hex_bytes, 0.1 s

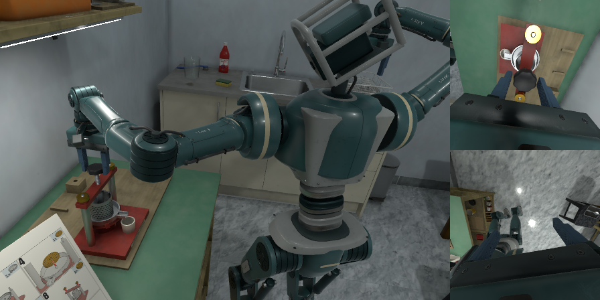R 543 242 1101, 0 100 0, 97 0 25, 110. L -328 489 717, 0 100 0, -99 0 15, 53. Base. Camera 1533, 4 49 87, 100 -8 0

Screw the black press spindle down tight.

80080080080080080000080080180080C7FC54D859800800800
